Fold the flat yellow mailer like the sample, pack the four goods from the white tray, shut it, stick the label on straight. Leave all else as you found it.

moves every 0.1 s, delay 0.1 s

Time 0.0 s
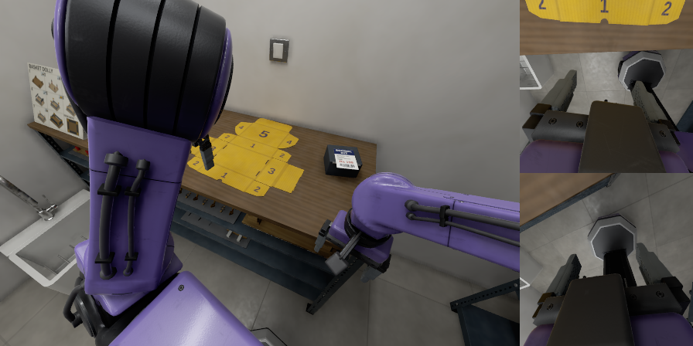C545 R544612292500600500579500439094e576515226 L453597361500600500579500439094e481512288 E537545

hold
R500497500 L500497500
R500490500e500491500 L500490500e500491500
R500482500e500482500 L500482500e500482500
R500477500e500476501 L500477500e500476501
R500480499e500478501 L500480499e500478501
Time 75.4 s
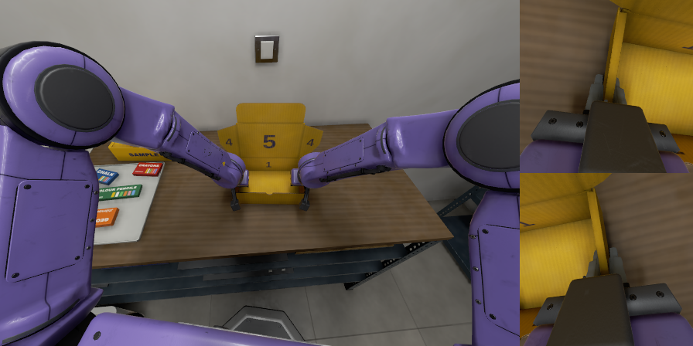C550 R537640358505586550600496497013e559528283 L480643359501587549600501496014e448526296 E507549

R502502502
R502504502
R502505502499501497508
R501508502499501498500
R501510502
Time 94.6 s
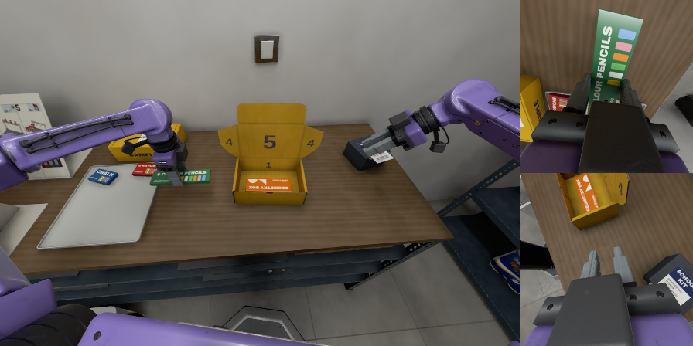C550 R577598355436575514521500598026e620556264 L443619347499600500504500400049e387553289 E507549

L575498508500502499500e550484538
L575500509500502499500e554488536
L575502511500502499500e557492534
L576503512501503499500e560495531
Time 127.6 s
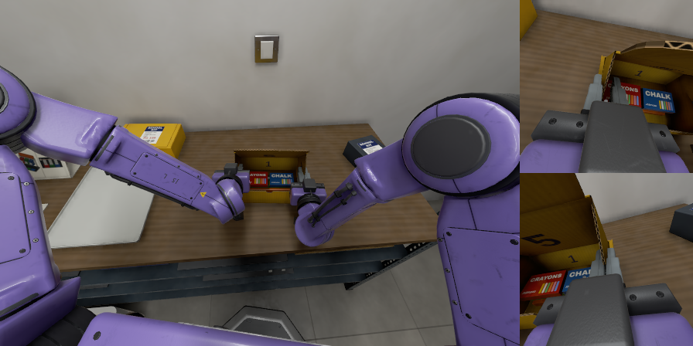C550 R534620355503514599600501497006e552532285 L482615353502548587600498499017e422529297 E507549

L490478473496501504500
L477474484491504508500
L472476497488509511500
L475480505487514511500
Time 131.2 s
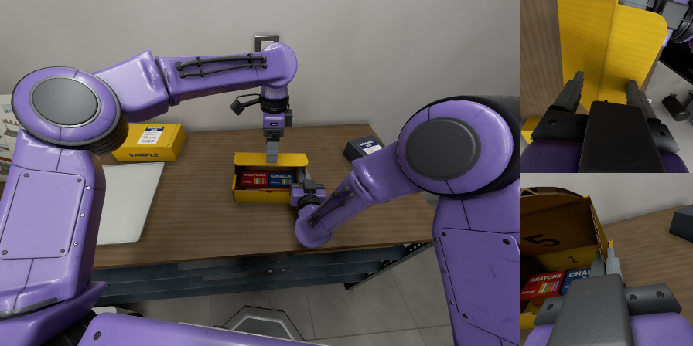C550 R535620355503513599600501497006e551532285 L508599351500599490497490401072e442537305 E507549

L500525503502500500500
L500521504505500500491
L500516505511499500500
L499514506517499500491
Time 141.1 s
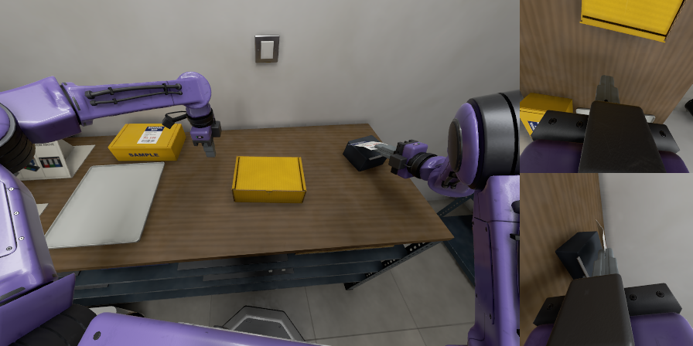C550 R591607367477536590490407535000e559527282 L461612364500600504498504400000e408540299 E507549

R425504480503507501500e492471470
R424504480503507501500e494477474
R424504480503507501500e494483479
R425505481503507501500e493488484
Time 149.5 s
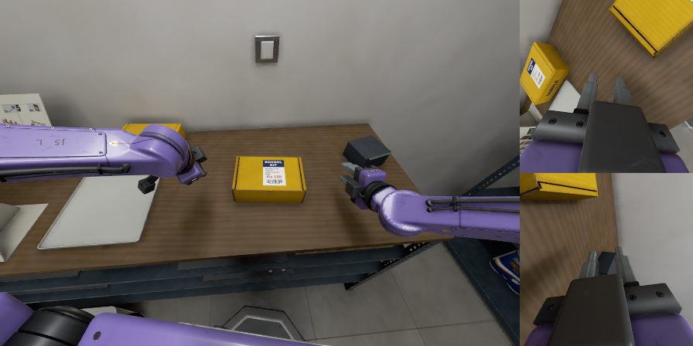C550 R562608344489544589495410543030e610527250 L457603343501582558549550428030e388530271 E507549

hold
hold
hold
hold
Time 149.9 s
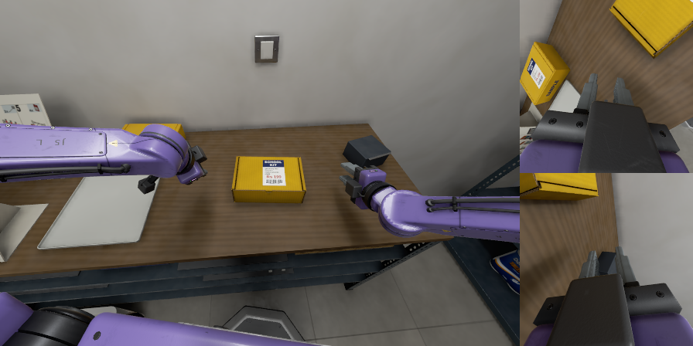C550 R562608344489544589495410543030e610527250 L457603343501582558549550428030e388530271 E507549

hold
hold
hold
hold
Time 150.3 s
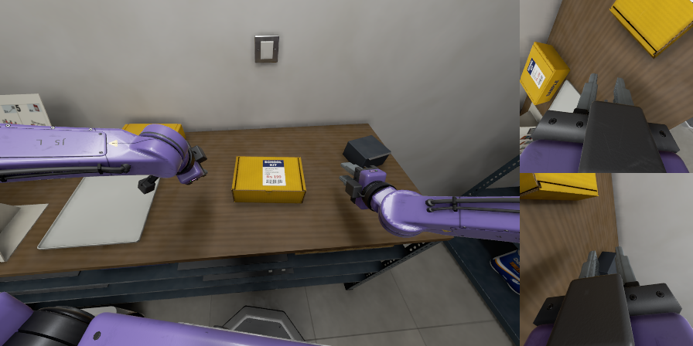C550 R562608344489544589495410543030e610527250 L457603343501582558549550428030e388530271 E507549

done
